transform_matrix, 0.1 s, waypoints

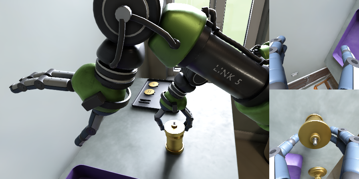R 527 19 117, -1 0 -100, -95 -32 1, 68, tips 0 -42 145, 12 43 146, -12 43 146. L 682 343 406, 87 18 -46, -45 -9 -89, 126, tips 0 75 145, 12 -74 147, -12 -74 147. Base. Camera 429 525 598, 37 -78 -51, -93 -36 -12
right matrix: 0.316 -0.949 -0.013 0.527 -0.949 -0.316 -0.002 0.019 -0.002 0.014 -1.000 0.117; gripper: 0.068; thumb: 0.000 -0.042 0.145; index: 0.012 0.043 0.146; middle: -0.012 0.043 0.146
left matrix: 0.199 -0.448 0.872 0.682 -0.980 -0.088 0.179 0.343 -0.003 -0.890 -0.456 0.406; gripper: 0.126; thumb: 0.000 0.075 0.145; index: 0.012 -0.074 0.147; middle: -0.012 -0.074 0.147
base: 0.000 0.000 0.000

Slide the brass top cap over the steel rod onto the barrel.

right matrix: 0.314 -0.949 -0.016 0.526 -0.949 -0.314 -0.013 0.019 0.007 0.019 -1.000 0.107; gripper: 0.054; thumb: 0.000 -0.007 0.137; index: 0.012 0.012 0.140; middle: -0.012 0.012 0.140
left matrix: 0.193 -0.450 0.872 0.682 -0.981 -0.092 0.170 0.343 0.004 -0.889 -0.459 0.406
